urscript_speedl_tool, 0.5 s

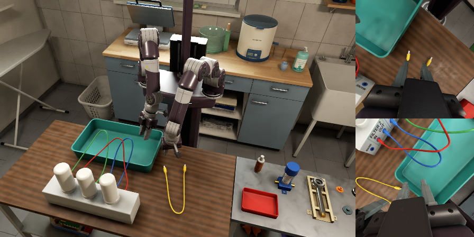R -147 942 932, -25 95 -18, -59 0 81, 33. L -9 988 864, -5 97 25, 98 0 20, 35. Base. Camera 1148, 2 66 75, 100 -3 0

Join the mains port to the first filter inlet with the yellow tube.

speedl(in_tool([0.000, 0.000, 0.000, 0.00, 0.00, 0.00]), a=5) # right
rq_move(166) # right
speedl(in_tool([-0.062, -0.043, 0.165, 0.00, -0.04, -0.05]), a=5) # left
rq_move(160) # left
set_base([0.000, 0.000, 0.000])
